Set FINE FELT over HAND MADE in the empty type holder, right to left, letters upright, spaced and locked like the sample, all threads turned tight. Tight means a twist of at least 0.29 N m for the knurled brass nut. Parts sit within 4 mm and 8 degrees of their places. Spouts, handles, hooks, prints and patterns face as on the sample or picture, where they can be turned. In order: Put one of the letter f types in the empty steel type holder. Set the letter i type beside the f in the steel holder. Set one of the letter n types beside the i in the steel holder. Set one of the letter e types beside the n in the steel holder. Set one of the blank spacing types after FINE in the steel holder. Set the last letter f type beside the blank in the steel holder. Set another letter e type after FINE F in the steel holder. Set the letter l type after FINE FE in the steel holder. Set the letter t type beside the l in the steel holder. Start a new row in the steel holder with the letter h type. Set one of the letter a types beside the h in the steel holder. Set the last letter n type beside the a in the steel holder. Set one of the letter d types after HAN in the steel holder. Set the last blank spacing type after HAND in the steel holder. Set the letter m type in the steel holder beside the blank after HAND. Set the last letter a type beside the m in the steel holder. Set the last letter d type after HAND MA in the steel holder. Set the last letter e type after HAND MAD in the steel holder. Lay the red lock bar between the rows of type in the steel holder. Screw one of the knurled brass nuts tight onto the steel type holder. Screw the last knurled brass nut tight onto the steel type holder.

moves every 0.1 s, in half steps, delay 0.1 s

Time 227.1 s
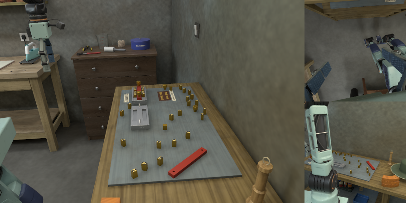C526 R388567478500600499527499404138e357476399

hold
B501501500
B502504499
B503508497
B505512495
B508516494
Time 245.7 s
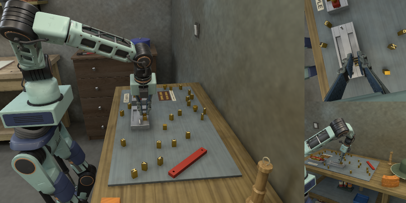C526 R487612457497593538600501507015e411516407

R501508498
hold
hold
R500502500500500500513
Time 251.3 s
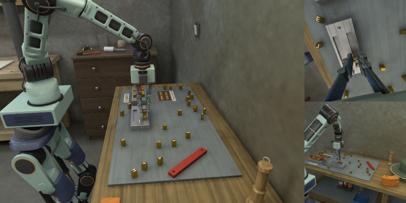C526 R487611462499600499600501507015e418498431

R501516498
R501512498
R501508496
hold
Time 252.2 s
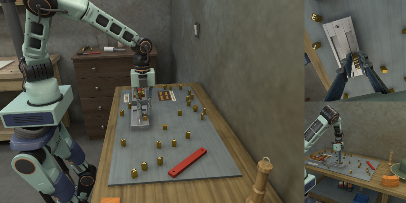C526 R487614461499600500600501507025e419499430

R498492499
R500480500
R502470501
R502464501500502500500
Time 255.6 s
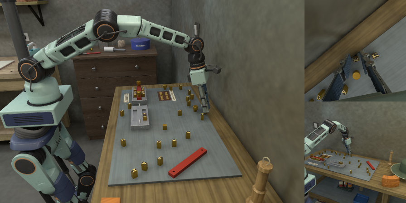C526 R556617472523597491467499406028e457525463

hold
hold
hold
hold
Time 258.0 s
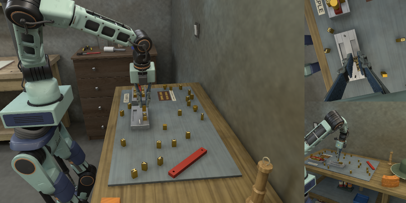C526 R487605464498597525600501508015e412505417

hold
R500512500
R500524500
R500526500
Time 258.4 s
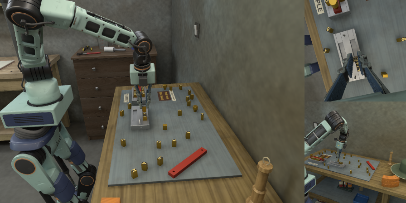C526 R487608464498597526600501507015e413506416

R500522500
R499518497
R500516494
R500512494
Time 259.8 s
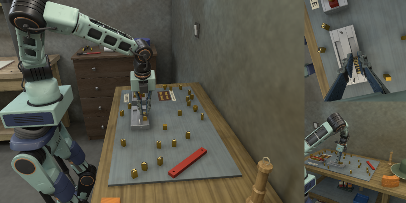C526 R487613463498597526600500507017e415509415

hold
hold
R501492498
R501480498
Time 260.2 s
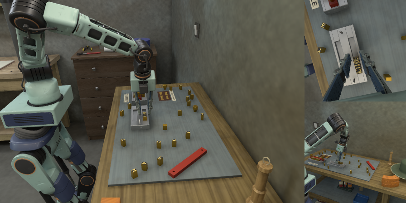C526 R487613463498597526600500507028e415509415

R512466490496504499500
R533458474488508498500
R556468453481514499500
R578492436474520501500e553506531
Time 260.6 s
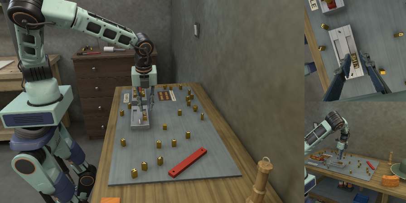C526 R492606459500598520600500503028e416505420

R581514433471520502500
R567526447476516502500
R543526465483510500500
R519522484
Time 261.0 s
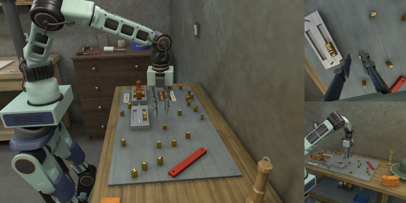C526 R507609446499600502599501490028e428510425

R504514495
hold
hold
R500502500500502500500
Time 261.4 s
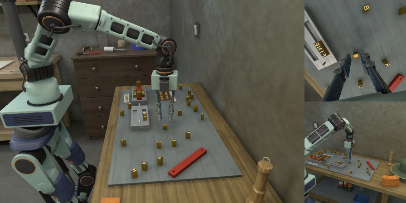C526 R508611444499600500599501489028e429510425

hold
hold
R500508500
R500518500
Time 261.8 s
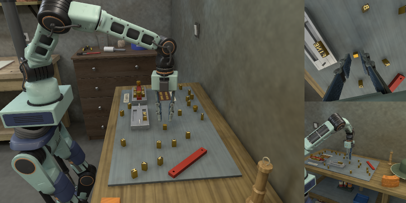C526 R508612444499600500599501488028e429511425

R500522500
R499520502
R499516502
R500512500
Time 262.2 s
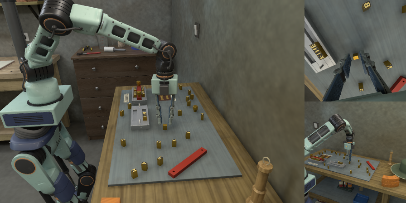C526 R508616444499600500599501488028e430512424

hold
hold
R500500500
hold
R500500500500500500481
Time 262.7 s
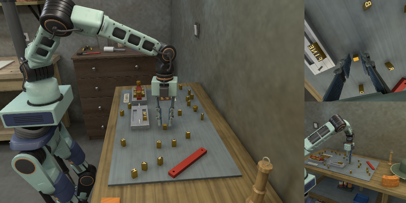C526 R508617444499600500599501488028e431512424

hold
hold
hold
hold
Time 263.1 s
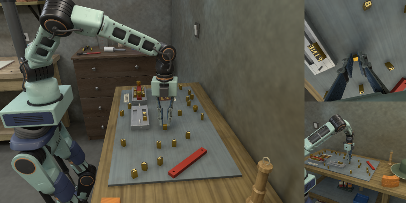C526 R508617444499600500599501488016e431512424

hold
R500498500
R493486506500498500500
R485470516500496500500
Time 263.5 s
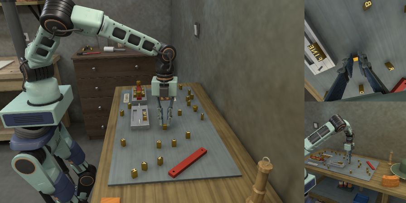C526 R508617445499600500599501488015e430512425

R464454538500492500500
R443448560500486500500e456452515
R427454573500482500500e451450518
R421468577501480503500
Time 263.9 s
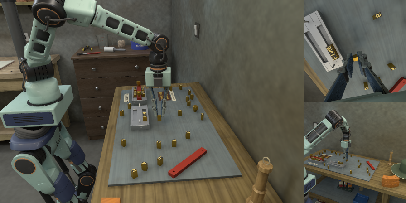C526 R499607455500600500600500497015e421501428

R435490563501484503500
R458506544501490503500
R479512522
R493510508
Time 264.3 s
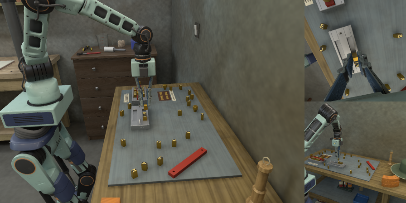C526 R487605466500600500600500506015e417496432

hold
hold
hold
R500512500500498500500
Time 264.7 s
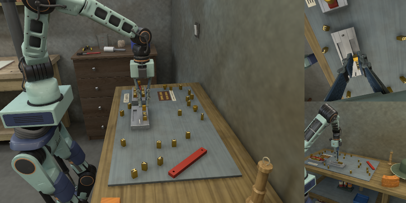C526 R486606467499600500600501507015e417497432

R500524500
R500526500
R500522500
R501518498
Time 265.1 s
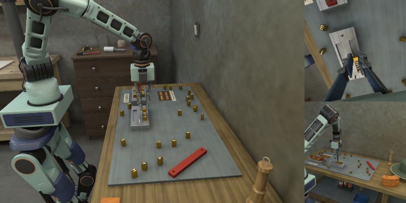C526 R487611467499600500600501508015e419498431

R501516496
R501512498
R501508498
hold
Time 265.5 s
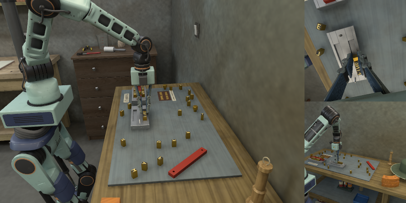C526 R487614467499600500600501508015e420499431

hold
R501502498500500500513
hold
hold
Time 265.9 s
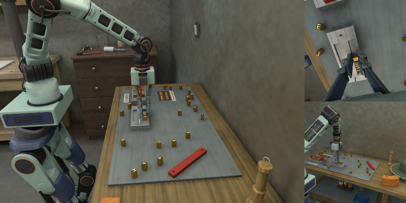C526 R487614467499600500600501508018e421499431

hold
hold
hold
R500494500
R500482500500502500500
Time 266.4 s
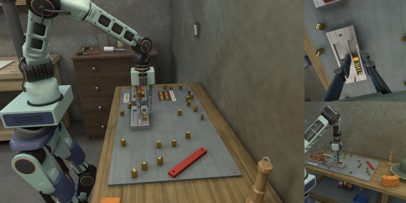C526 R487614467499600500600501508028e421500431

R503472486500514500500
R508468462500532500500e477488498
R515472433500558500500e477490493
R522486408500582500500e485494494
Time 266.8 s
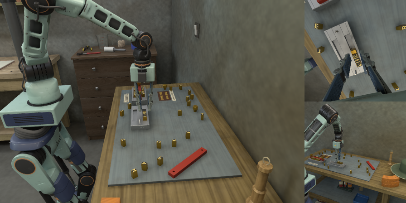C526 R488607458499600500598501482028e416497431

R526498392500596500500e494500493
R529500385500604500500e501506492
R528500382498604499500e505510491
R528500382498604499500
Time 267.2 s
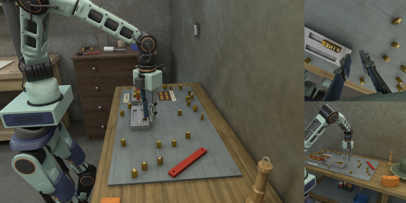C526 R494607434499600501558501419028e416498428

R528500382498604499500
R527500384498604499500
R526502386498604499500
R528504388498600499500e530540477
